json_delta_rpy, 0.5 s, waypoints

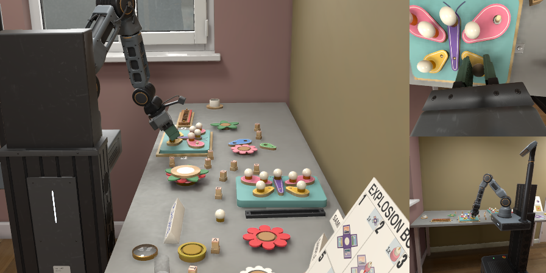R 362 -263 61, 11 -53 -84, -98 -19 0, 24. Base. Camera -1394 -434 612, 95 3 -30, 3 -100 -2

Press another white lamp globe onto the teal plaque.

{"arm": {"position": {"x": 0.1, "y": -2.4, "z": -15.9}, "rotation": {"roll": 0.5, "pitch": 0.0, "yaw": 0.1}, "grip": 0.16}, "base": {"forward": 0.1, "left": 0.0, "turn_left": 0.0}}
